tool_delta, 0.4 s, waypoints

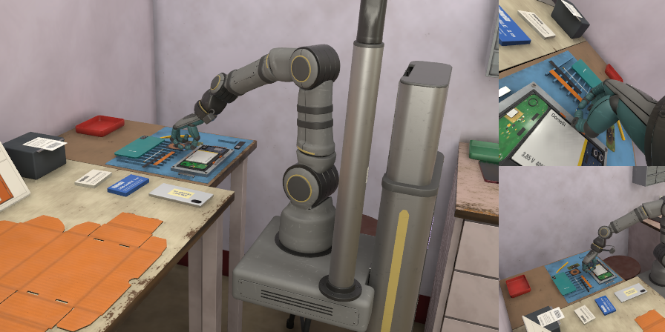R -160 555 1409, -4 100 -2, -94 -3 35, 0, tips 14 30 91, 15 46 92, 6 37 60. Base. Camera 581, 1 39 92, 100 -3 0

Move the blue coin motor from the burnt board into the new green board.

R546474505501500500500t500501500i500499499m500500501 B500499500
